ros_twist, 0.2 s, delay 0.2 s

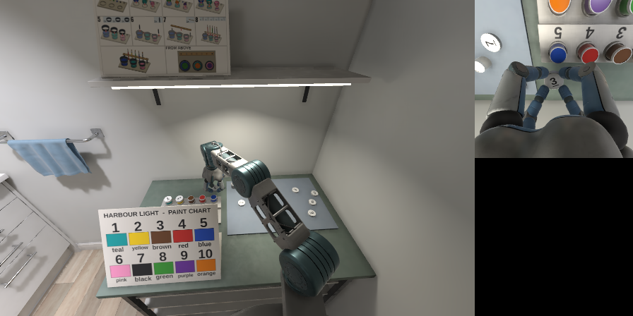R 680 273 896, 11 0 -99, 67 74 8, 34, tips 0 -27 157, 26 0 157, 0 27 157, -27 0 157. Base. Camera 28 162 1565, 81 -1 -59, -2 -100 0

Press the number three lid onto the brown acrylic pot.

twist: {linear: {x: -0.063, y: 0.147, z: 0.001}, angular: {x: 0.00, y: -0.02, z: 0.01}}
gripper: {position: 0.020}
thumb: {thumb_x: 0.000, thumb_y: 0.000, thumb_z: 0.000}
index: {index_x: 0.000, index_y: 0.000, index_z: 0.000}
middle: {middle_x: 0.000, middle_y: 0.000, middle_z: 0.000}
ring: {ring_x: 0.000, ring_y: 0.000, ring_z: 0.000}
cmd_vel: {linear: {x: 0.000, y: 0.000}, angular: {z: 0.00}}
